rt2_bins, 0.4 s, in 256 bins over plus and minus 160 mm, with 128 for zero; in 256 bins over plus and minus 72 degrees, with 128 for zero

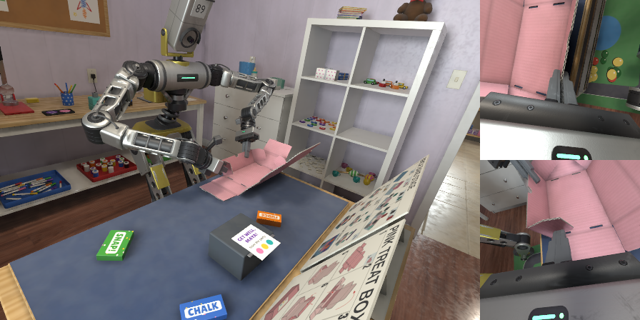R 452 -98 60, 1 84 -55, 100 -1 0, 0. L 405 97 51, 41 -49 -77, -88 0 -47, 3. Base. Camera 1021 -754 494, -55 73 -41, 76 64 11

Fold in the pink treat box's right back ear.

0 180 87 130 128 128 112 255 128 128 128 128 128 128 255 128 128 128
